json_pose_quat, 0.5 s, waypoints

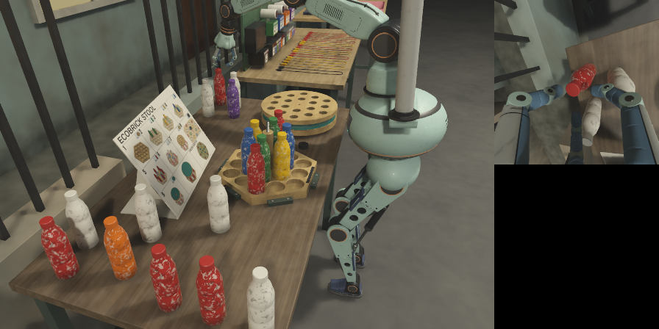R 710 -246 212, 30 -11 -95, -67 68 -29, 49, tips 0 -33 146, 28 16 146, -29 16 146. Base. Camera 4 1317 724, 30 -79 -54, -94 -33 -4
{"arm": {"position": [0.710, -0.246, 0.212], "rotation": [0.120, -0.382, 0.910, -0.110], "gripper": 0.049, "thumb": [0.000, -0.033, 0.146], "index": [0.028, 0.016, 0.146], "middle": [-0.029, 0.016, 0.146]}, "base": [0.000, 0.000, 0.000]}

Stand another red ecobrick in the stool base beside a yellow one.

{"arm": {"position": [0.720, -0.246, 0.194], "rotation": [0.120, -0.381, 0.910, -0.111], "gripper": 0.042, "thumb": [0.000, -0.029, 0.146], "index": [0.024, 0.014, 0.146], "middle": [-0.025, 0.014, 0.146]}}
